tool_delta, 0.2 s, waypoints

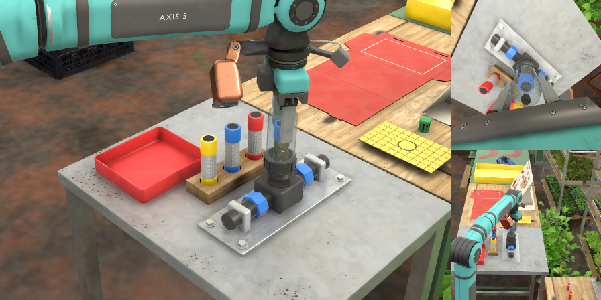R 100 596 971, 0 100 0, 16 0 -99, 50. Camera 762, 0 55 83, 100 -1 0

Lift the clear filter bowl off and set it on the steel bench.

R499500452500500515490
